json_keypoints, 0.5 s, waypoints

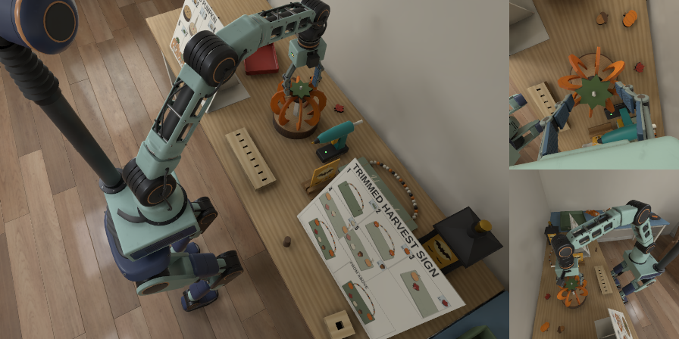R 595 155 192, 1 0 -100, 100 -8 1, 94. Base. Camera 88 -495 1061, 22 43 -87, 89 -45 0
{"arm": {"points": [593.9, 155.4, 311.9, 537.7, 159.6, 191.6, 651.4, 150.3, 192.2]}, "base": [0.0, 0.0, 0.000]}

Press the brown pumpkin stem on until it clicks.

{"arm": {"points": [582.8, 140.2, 367.6, 530.0, 146.5, 247.2, 637.3, 132.9, 248.1]}, "base": [-0.1, 0.0, 0.000]}
